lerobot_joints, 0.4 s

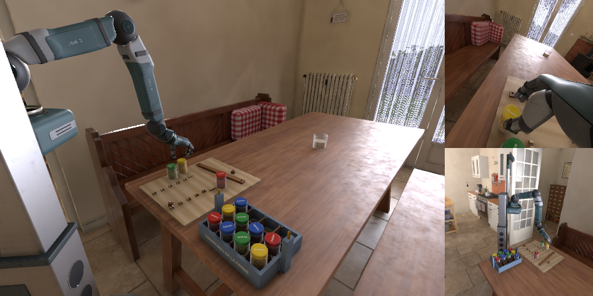R joints 42 65 107 -34 32, 490 -341 849, 33 14 -94, 40 -92 0, 51, tips 15 14 125, 24 79 126, 6 80 125. Torso joints 793. Base. Camera -525 -482 1303, 92 -6 -39, -7 -100 -2
{"j1.pos": 41.6, "j2.pos": 65.3, "j3.pos": 107.1, "j4.pos": -34.1, "j5.pos": 32.1, "grip.pos": 53, "thumb_x.pos": 15.3, "thumb_y.pos": 13.9, "thumb_z.pos": 124.9, "index_x.pos": 23.7, "index_y.pos": 79.3, "index_z.pos": 125.6, "middle_x.pos": 6.2, "middle_y.pos": 80.0, "middle_z.pos": 125.3, "t1.pos": 793.3, "forward.pos": 0.0, "left.pos": 0.0, "turn_left.pos": 0.0}

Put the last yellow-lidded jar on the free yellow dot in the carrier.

{"j1.pos": 41.6, "j2.pos": 69.7, "j3.pos": 103.9, "j4.pos": -35.4, "j5.pos": 32.1, "grip.pos": 53, "thumb_x.pos": 15.3, "thumb_y.pos": 13.5, "thumb_z.pos": 124.8, "index_x.pos": 23.7, "index_y.pos": 79.1, "index_z.pos": 125.6, "middle_x.pos": 6.1, "middle_y.pos": 79.8, "middle_z.pos": 125.3, "t1.pos": 793.3, "forward.pos": -0.3, "left.pos": 0.0, "turn_left.pos": 0.0}
